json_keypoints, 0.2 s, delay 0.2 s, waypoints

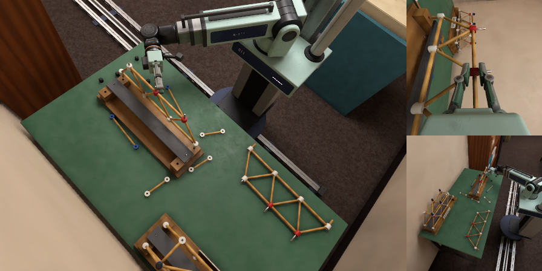R 577 -129 212, 58 82 -1, 1 0 100, 19. Base. Camera 907 254 1012, -36 -17 -92, -68 72 12
{"arm": {"points": [507.9, -227.2, 212.8, 576.9, -129.1, 192.4, 577.2, -129.1, 231.7]}, "base": [0.0, 0.0, 0.000]}

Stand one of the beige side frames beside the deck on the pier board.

{"arm": {"points": [507.8, -228.3, 211.3, 576.8, -130.1, 200.6, 576.9, -130.1, 221.0]}, "base": [0.1, 0.2, 0.000]}
